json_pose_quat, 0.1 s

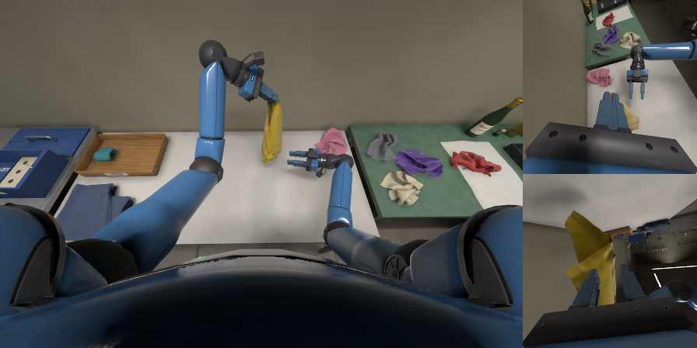R 563 -137 200, 26 94 -22, -96 27 -1, 39. L 628 -41 468, 9 -77 -63, -89 22 -40, 2. Base. Head 0 60. Camera 97 0 861, 50 0 -87, 0 -100 0
{"right": {"position": [0.563, -0.137, 0.200], "rotation": [0.500, -0.473, 0.620, 0.377], "gripper": 0.039}, "left": {"position": [0.628, -0.041, 0.468], "rotation": [0.188, 0.491, -0.759, 0.384], "gripper": 0.002}, "base": [0.000, 0.000, 0.000], "head": [0.001, 1.048]}

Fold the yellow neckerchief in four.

{"right": {"position": [0.565, -0.134, 0.201], "rotation": [0.495, -0.481, 0.610, 0.388], "gripper": 0.035}, "left": {"position": [0.629, -0.045, 0.469], "rotation": [0.202, 0.464, -0.776, 0.377], "gripper": 0.003}}
